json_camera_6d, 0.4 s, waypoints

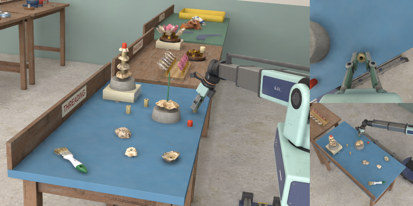R 195 15 2087, -38 75 54, 62 -22 75, 20. Base. Camera 730, 7 -94 -33
{"arm": {"position": [0.195, 0.015, 2.087], "rotation": [-0.687, -0.618, 0.381, 0.619, -0.224, 0.753], "gripper": 0.020}, "base": [0.000, 0.000, 0.000]}

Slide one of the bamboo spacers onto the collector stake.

{"arm": {"position": [0.168, -0.103, 2.018], "rotation": [-0.682, -0.620, 0.387, 0.626, -0.221, 0.748], "gripper": 0.012}, "base": [0.000, 0.000, 0.000]}
